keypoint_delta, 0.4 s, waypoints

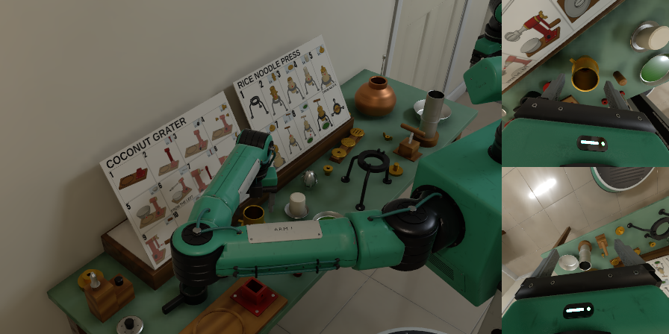R 664 778 1368, 0 100 0, -83 0 -56, 110. L 9 991 1050, 0 100 1, 99 0 11, 78. Base. Camera 1111, 0 63 78, 100 0 0

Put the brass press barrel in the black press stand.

R500500500 L500529501499500499499500501 B500500500
